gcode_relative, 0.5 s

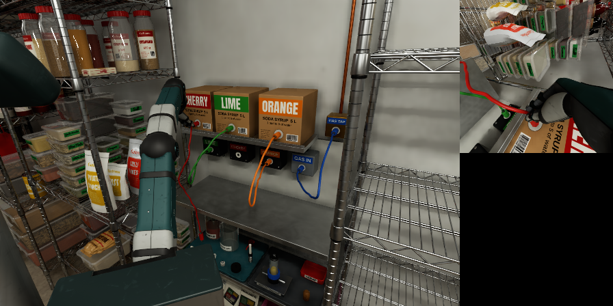R 727 -189 1219, 26 -63 -74, 83 54 -16, 0, tips 17 38 126, 26 52 126, 5 46 121. Base. Camera -401 -64 1513, 90 -24 -37, -28 -96 -4

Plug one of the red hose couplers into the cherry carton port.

G91 G1 X-7.5 Y8.2 Z3.6 A0.5 B0.2 C0.2 S31.2
M100 (thumb) -2.1 -41.6 7.8
M100 (index) 4.0 32.7 4.2
M100 (middle) 0.7 23.3 3.0
M100 (base) 0.2 0.0 -0.1
